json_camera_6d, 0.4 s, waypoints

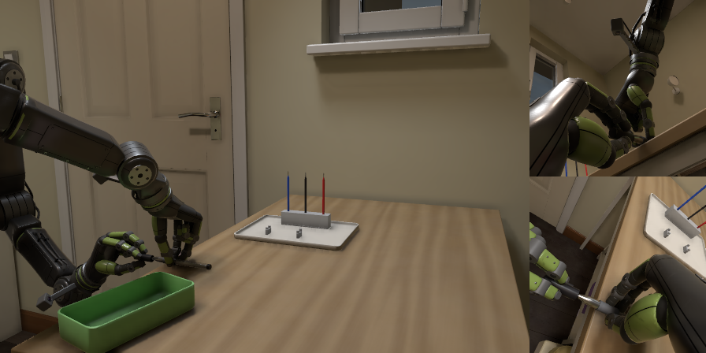R -175 156 898, 1 98 17, 50 -15 85, 6, tips 14 34 124, 22 55 125, 4 55 124, -11 43 56, -22 42 51. L -253 161 927, 93 4 -37, 2 99 16, 5, tips 14 -34 124, 23 -52 124, 6 -57 125, -10 -43 56, -22 -42 51. Base. Camera 317, -2 -99 -17
{"right": {"position": [-0.175, 0.156, 0.898], "rotation": [-0.869, -0.081, 0.489, 0.495, -0.155, 0.855], "gripper": 0.006, "thumb": [0.014, 0.034, 0.124], "index": [0.022, 0.055, 0.125], "middle": [0.004, 0.055, 0.124], "ring": [-0.011, 0.043, 0.056], "little": [-0.022, 0.042, 0.051]}, "left": {"position": [-0.253, 0.161, 0.927], "rotation": [-0.373, 0.157, -0.914, 0.018, 0.987, 0.162], "gripper": 0.005, "thumb": [0.014, -0.034, 0.124], "index": [0.023, -0.052, 0.124], "middle": [0.006, -0.057, 0.125], "ring": [-0.010, -0.043, 0.056], "little": [-0.022, -0.042, 0.051]}, "base": [0.000, 0.000, 0.000]}

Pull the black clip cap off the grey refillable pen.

{"right": {"position": [-0.176, 0.166, 0.898], "rotation": [-0.869, -0.082, 0.487, 0.494, -0.152, 0.856], "gripper": 0.000, "thumb": [0.019, 0.066, 0.110], "index": [0.021, 0.039, 0.119], "middle": [0.005, 0.043, 0.118], "ring": [-0.011, 0.043, 0.056], "little": [-0.022, 0.042, 0.051]}, "left": {"position": [-0.263, 0.161, 0.932], "rotation": [-0.373, 0.157, -0.914, 0.018, 0.987, 0.162], "gripper": 0.000, "thumb": [0.013, -0.038, 0.123], "index": [0.023, -0.052, 0.124], "middle": [0.006, -0.052, 0.123], "ring": [-0.010, -0.042, 0.059], "little": [-0.021, -0.041, 0.053]}, "base": [0.000, 0.000, 0.000]}
